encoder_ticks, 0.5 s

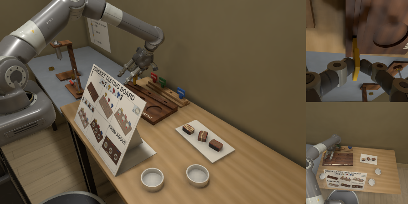R joints -31 63 -49 78 42 99 111, 682 158 115, -12 49 -86, -99 -10 8, 3, tips 0 -15 175, 30 95 176, 0 11 178, -30 95 177. Torso joints 832. Base. Camera 34 -770 651, 54 65 -54, 76 -65 -1
1700,2765,1491,2939,2530,3180,3311,3,0,-15,175,30,95,176,0,11,178,-30,95,177,832,0,0,2048

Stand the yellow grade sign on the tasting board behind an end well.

1706,2770,1497,2939,2538,3176,3304,0,0,-6,172,30,95,176,0,-2,172,-30,95,177,832,0,0,2048
